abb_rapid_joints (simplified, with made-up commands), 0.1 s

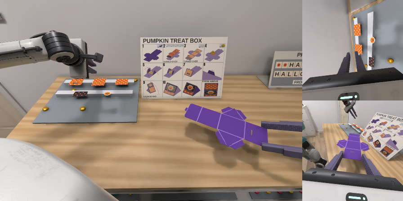R joints 40 28 -13 77 -82 96 -68, 517 -129 140, -3 91 -42, 100 4 0, 75. L joints 49 95 -51 119 47 -67 162, 483 555 177, 60 44 -67, -54 -39 -74, 20. Torso joints 355. Base. Head 31 43. Camera 141 43 499, 63 38 -68, 52 -86 0
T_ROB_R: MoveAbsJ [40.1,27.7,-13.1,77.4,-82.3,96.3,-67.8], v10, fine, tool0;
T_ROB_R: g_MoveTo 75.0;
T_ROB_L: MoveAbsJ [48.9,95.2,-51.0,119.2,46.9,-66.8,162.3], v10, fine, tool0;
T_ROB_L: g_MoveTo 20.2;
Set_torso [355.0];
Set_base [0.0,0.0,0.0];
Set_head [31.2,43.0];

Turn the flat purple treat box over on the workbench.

T_ROB_R: MoveAbsJ [35.5,29.8,-13.6,80.6,-84.3,94.3,-69.3], v200, fine, tool0;
T_ROB_R: g_MoveTo 70.3;
Set_base [-0.1,0.1,0.0];
Set_head [31.1,43.0];
